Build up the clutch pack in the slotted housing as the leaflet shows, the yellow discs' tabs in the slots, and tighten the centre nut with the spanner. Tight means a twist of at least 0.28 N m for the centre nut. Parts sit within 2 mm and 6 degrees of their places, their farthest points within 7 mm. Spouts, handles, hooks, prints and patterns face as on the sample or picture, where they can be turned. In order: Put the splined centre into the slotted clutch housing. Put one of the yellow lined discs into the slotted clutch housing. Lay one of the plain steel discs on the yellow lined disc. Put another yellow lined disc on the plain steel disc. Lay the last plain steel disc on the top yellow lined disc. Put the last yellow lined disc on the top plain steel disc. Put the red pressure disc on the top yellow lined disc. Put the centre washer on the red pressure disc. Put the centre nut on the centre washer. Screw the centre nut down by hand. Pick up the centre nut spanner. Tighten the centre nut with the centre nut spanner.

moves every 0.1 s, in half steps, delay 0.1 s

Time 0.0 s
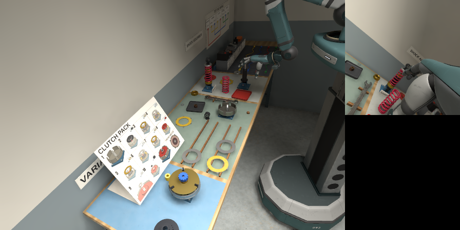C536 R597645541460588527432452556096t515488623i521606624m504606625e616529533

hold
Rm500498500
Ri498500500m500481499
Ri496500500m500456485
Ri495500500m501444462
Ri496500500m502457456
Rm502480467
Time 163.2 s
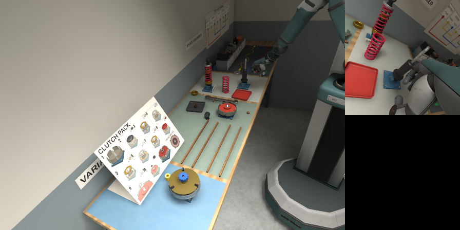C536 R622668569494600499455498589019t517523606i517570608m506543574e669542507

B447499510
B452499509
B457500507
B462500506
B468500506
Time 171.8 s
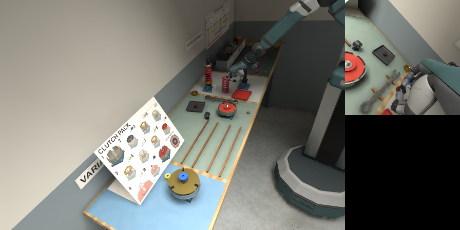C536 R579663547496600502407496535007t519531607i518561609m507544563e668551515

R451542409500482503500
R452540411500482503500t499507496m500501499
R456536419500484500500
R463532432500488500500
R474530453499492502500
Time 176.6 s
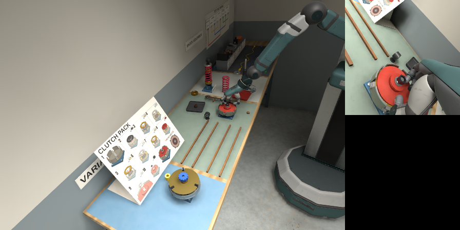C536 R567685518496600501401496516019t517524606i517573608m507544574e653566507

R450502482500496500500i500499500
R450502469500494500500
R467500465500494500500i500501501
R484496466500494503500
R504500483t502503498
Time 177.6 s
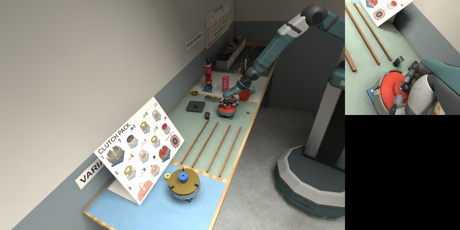C536 R565685514495600501401495514019t518524606i517574609m507544574e652566505

R492502519i500494498
R464500499i500496498
R450500482500496500500i500499499
R452500470500494500500t500500499
R467500465502492501500i500501501
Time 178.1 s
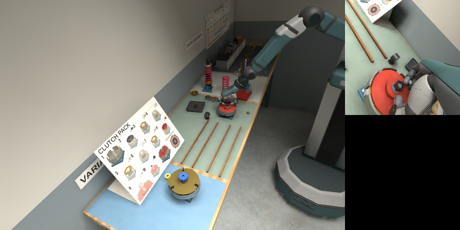C536 R561686517496600501401496516018t517524607i517569607m507544574e651569507

R484500466500494503500
R505502481t501503499
R536500501t500502499
R551496517500504500500
R550500531500508500500t499500500
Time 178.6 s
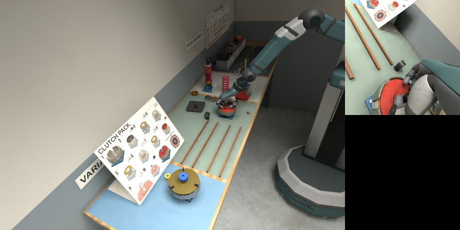C536 R560686512496600501401496512018t518524606i517570608m507544574e651569504

R532502537500508500500
R516504534500506497500i500496499
R492500519i500493498
R464500499500498500500
R452502483500496500500i500499500
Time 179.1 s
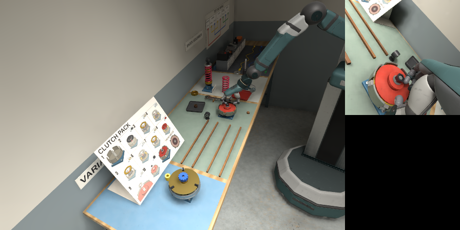C536 R566686519496600501402496517018t517524606i517570608m507544574e653567507

R452502470500494500500i500501500
R467498465500492500500
R484498466i500501500
R503502481t503503499
R534502500t501502499
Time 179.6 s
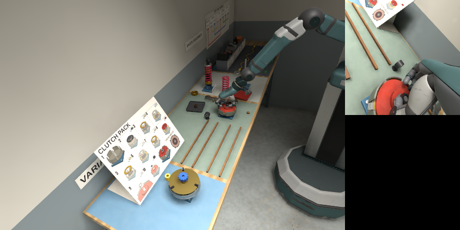C536 R558685513496600501401496512020t516522607i517570607m507544574e649571504

R551498517500504500500
R550500531500506500500
R532500537500508500500
R516502534t499499500
R492502519i500493499
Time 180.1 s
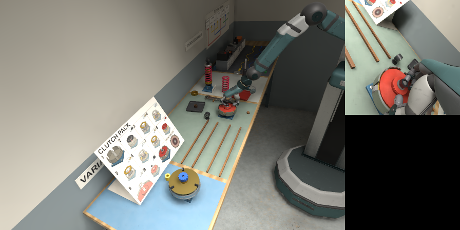C536 R566686516496600501401496516020t517524606i516575609m507544574e653566506

R464502499i500495499
R452502483500496500500i500499500
R452500470500494500500i500501500
R467498465500492500500
R481498466t503503499
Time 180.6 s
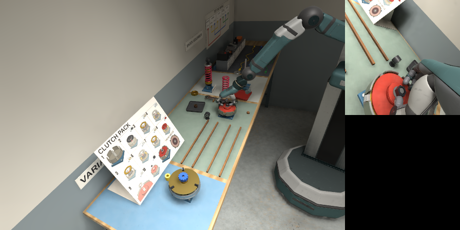C536 R559686516497600501401497514020t515521607i517569608m507544574e650571506

R501502480
R534502500t502503499
R553498518500504500500t501501500
R550500531500506500500
R533500535500508500500t499499500
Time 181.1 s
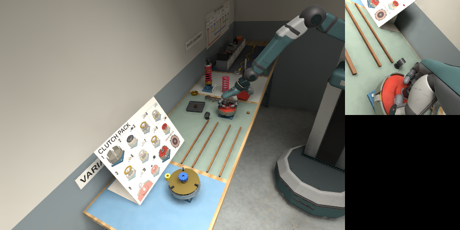C536 R563686513496600501401496513018t518524606i517570608m507544574e651568505

R516502534
R493502520i500493498
R463502500
R450502482500496500500i500499500
R452500470500494500500
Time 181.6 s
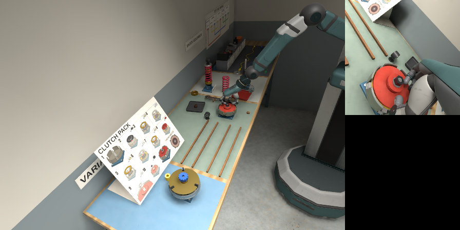C536 R565686519496600501401496517018t517523606i517570607m507544574e652568507

R467498465500494500500i500501501
R483500467500494503500
R502502478t504505498
R534502500500500500500
R551500517500504500500
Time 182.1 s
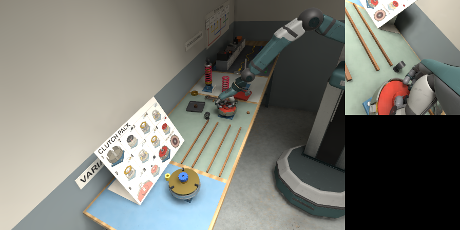C536 R558686511496600501401496511018t517523606i517570608m507544574e650571504

R550500531500508500500
R532500537500508500500t499499500
R516502534
R505502525500504500500i500493498
R498502512
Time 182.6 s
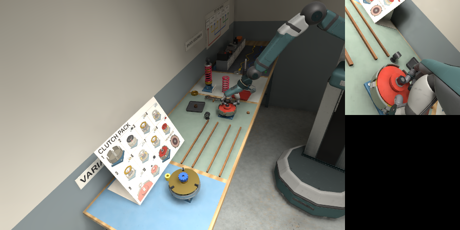C536 R567686518496600501401496516019t517524606i517573608m507544574e653566507

Ri500499499
Ri500501500
hold
R488500495
R466500490498498499500
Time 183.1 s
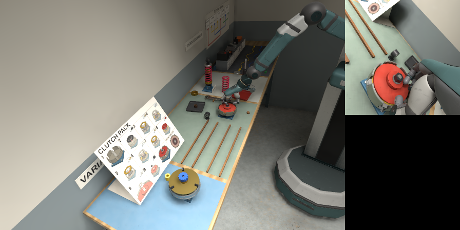C536 R567686520496600501402495517018t517524606i517570607m507544574e653566508

R453500479498496499500
R452500467500492500500
R467500465502492501500
R483500467502494501500
R501504480t504505498
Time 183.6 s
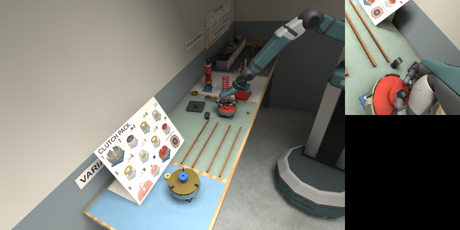C536 R559686514496600501401496513022t514520608i517570607m507544574e650571505

R531502500500502500500
R553498518500504500500
R550500531500506500500
R533502535500508500500t499499500
R516504534i500496499
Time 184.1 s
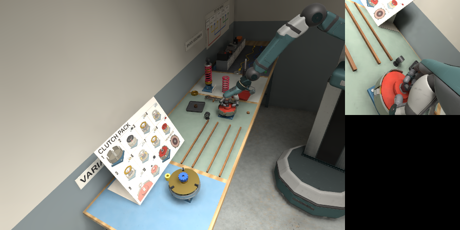C536 R565686514496600501401495514019t518525606i517574608m507544574e652567505

R493502520500504500500i500493499
R466500500500500500500
R452500483500496500500i500499500
R450500469500494500500
R467500465500492500500
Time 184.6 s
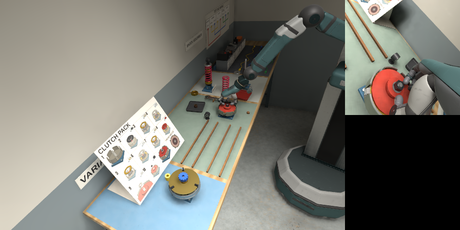C536 R561686517496600501401496516018t517524606i517569607m507544574e651569507

R481500466i500501500
R501502480t504504498
R534502500t502503499
R553500518500504500500
R550500531500506500500t500501500
